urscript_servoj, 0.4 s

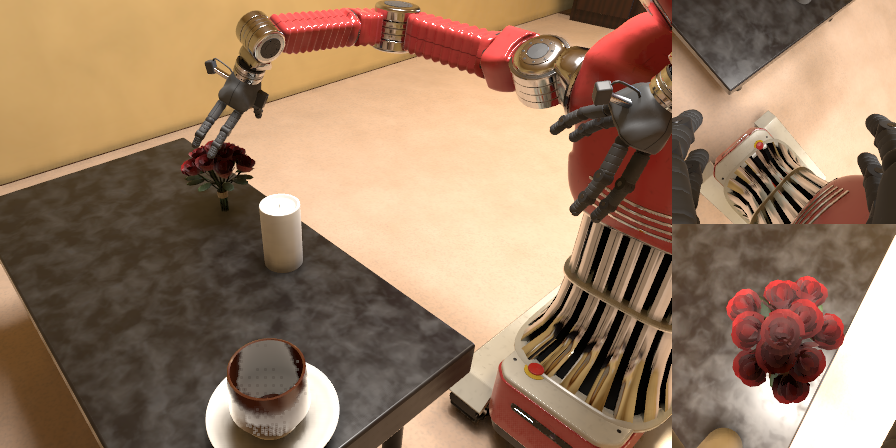R joints 82 93 -50 91 70 -83 150, 525 -719 674, 21 -37 -91, -87 -49 0, 126, tips 19 -101 127, 18 102 129, -18 102 129, -18 -102 129. L joints 122 20 -58 140 -82 84 -4, 331 -49 800, 9 -52 -85, -64 -69 35, 126, tips 18 74 147, 18 -74 147, -18 -74 147, -18 74 147. Torso joints 79. Camera 1037 251 1185, -53 -63 -57, -76 65 -1
servoj([1.4260, 1.6151, -0.8691, 1.5919, 1.2207, -1.4482, 2.6260]) # right
rq_move(0) # right
set_thumb([0.019, -0.101, 0.127]) # right
set_index([0.018, 0.102, 0.129]) # right
set_middle([-0.018, 0.102, 0.129]) # right
set_ring([-0.018, -0.102, 0.129]) # right
servoj([2.1360, 0.3462, -1.0207, 2.4483, -1.4322, 1.4574, -0.0695]) # left
rq_move(0) # left
set_thumb([0.018, 0.074, 0.147]) # left
set_index([0.018, -0.074, 0.147]) # left
set_middle([-0.018, -0.074, 0.147]) # left
set_ring([-0.018, 0.074, 0.147]) # left
set_torso([0.079])

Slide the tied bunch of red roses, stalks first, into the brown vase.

servoj([1.3757, 1.5676, -0.9021, 1.5088, 1.1838, -1.3530, 2.6134]) # right
set_index([0.018, 0.103, 0.129]) # right
set_middle([-0.018, 0.103, 0.129]) # right
set_ring([-0.018, -0.103, 0.128]) # right
